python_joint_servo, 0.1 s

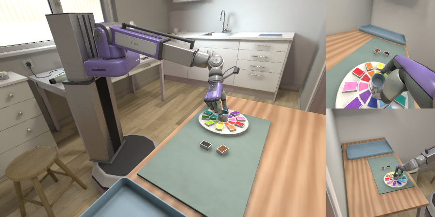R joints 14 77 140 -44 -69 122, 678 -288 857, 37 -16 -92, -41 -91 0, 18, tips 15 19 122, 15 71 123, 7 32 70, -8 29 64, -17 31 56. Torso joints 671. Base. Camera 587 -959 1245, -22 85 -48, 97 22 -6
arm.servo_j([0.247, 1.351, 0.140, -0.768, -1.199, 2.128])
arm.gripper.move(0.018)
arm.move_thumb(0.015, 0.019, 0.122)
arm.move_index(0.015, 0.071, 0.123)
arm.move_middle(0.007, 0.032, 0.070)
arm.move_ring(-0.008, 0.029, 0.064)
arm.move_little(-0.017, 0.031, 0.056)
torso.move(0.671)
base.move(0.000, 0.000, 0.000)

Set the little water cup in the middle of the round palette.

arm.servo_j([0.247, 1.343, 0.142, -0.771, -1.193, 2.134])
arm.gripper.move(0.003)
arm.move_thumb(0.016, 0.032, 0.119)
arm.move_index(0.016, 0.058, 0.121)
arm.move_ring(-0.008, 0.029, 0.063)
arm.move_little(-0.017, 0.031, 0.057)
